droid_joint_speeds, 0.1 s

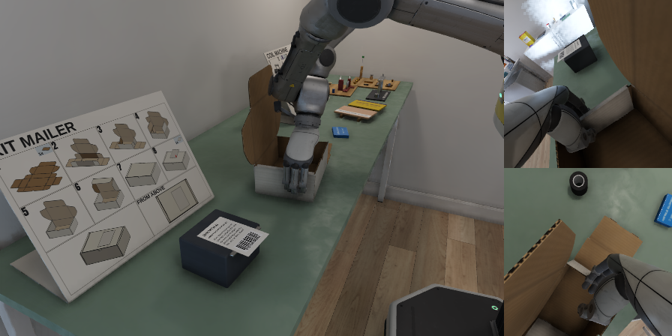R joints 96 49 -113 90 -58 40 -47, 621 -35 882, 7 84 -54, 0 -54 -84, 27, tips 15 29 134, 25 72 135, 6 72 136, -11 73 131. L joints 106 35 -127 88 -76 68 -27, 582 160 823, 0 -18 -98, 1 -98 18, 11, tips 17 -41 132, 25 -67 134, 6 -68 134, -12 -67 130. Torso joints 661. Base. Camera 405 978 1282, 30 -84 -45, -94 -33 0

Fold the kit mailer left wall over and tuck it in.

[0.00, 0.00, 0.00, 0.00, 0.00, 0.00, 0.00, 0.66, 0.000, 0.000, 0.000, 0.000, 0.000, 0.000, 0.000, 0.000, 0.000, 0.000, 0.000, 0.000, -0.04, 0.09, 0.03, 0.00, 0.05, -0.04, -0.13, 1.00, -0.008, -0.011, -0.012, 0.000, 0.000, 0.000, 0.000, 0.015, -0.001, 0.000, 0.000, 0.000, 0.000, 0.000, 0.000, 0.00]
